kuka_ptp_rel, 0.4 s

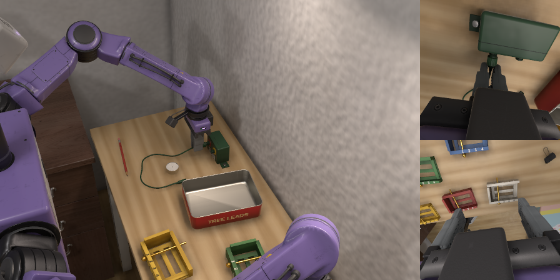R joints 143 69 55 82 53 137 137, 476 -489 270, 0 0 -100, 0 -100 0, 94. L joints 115 32 48 83 -41 -80 59, 576 209 45, -1 0 -100, -2 -100 0, 10. Torso joints 647. Camera 162 -819 1069, 30 68 -67, 92 -39 2

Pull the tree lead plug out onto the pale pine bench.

R: PTP_REL {A1 0.24, A2 0.07, A3 -0.06, A4 0.16, A5 -0.14, A6 0.21, A7 -0.06}
L: PTP_REL {A1 0.97, A2 1.94, A3 0.18, A4 3.69, A5 -1.60, A6 0.26, A7 1.86}
L: GRIP(0.0)
